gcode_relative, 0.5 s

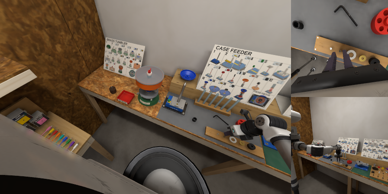R 632 -333 68, 18 8 -98, 43 -90 0, 21. Base. Camera 241 29 669, 60 24 -77, 37 -93 0

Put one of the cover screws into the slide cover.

G91 G1 X2.2 Y1.3 Z-30.7 A0.1 B-0.5 C0.0 S21.4
